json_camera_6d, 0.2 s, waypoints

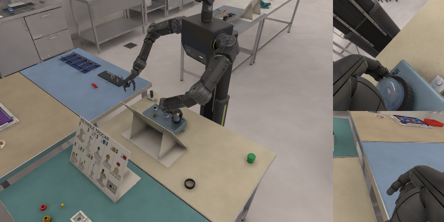R -267 -155 1735, 8 97 22, -99 11 -10, 32, tips 13 8 104, 13 70 105, 5 37 62, -8 34 55, -18 33 50. L 69 57 1615, 1 76 65, -73 45 -52, 52, tips 12 -7 104, 20 -72 105, 5 -72 105, -8 -34 48, -18 -34 43. Base. Camera 1154, -2 -76 -64
{"right": {"position": [-0.267, -0.155, 1.735], "rotation": [0.119, 0.205, -0.971, -0.989, 0.108, -0.098], "gripper": 0.032, "thumb": [0.013, 0.008, 0.104], "index": [0.013, 0.070, 0.105], "middle": [0.005, 0.037, 0.062], "ring": [-0.008, 0.034, 0.055], "little": [-0.018, 0.033, 0.050]}, "left": {"position": [0.069, 0.057, 1.615], "rotation": [0.688, 0.466, -0.556, -0.726, 0.453, -0.518], "gripper": 0.052, "thumb": [0.012, -0.007, 0.104], "index": [0.020, -0.072, 0.105], "middle": [0.005, -0.072, 0.105], "ring": [-0.008, -0.034, 0.048], "little": [-0.018, -0.034, 0.043]}, "base": [0.000, 0.000, 0.000]}

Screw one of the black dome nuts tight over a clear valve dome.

{"right": {"position": [-0.267, -0.155, 1.735], "rotation": [0.119, 0.205, -0.972, -0.989, 0.108, -0.098], "gripper": 0.032, "thumb": [0.013, 0.008, 0.104], "index": [0.013, 0.071, 0.105], "middle": [0.005, 0.037, 0.062], "ring": [-0.008, 0.034, 0.055], "little": [-0.018, 0.033, 0.049]}, "left": {"position": [0.068, 0.056, 1.615], "rotation": [0.241, 0.624, -0.743, -0.971, 0.165, -0.175], "gripper": 0.037, "thumb": [0.014, -0.028, 0.102], "index": [0.019, -0.062, 0.105], "middle": [0.005, -0.061, 0.103], "ring": [-0.009, -0.035, 0.047], "little": [-0.018, -0.035, 0.043]}, "base": [0.000, 0.000, 0.000]}
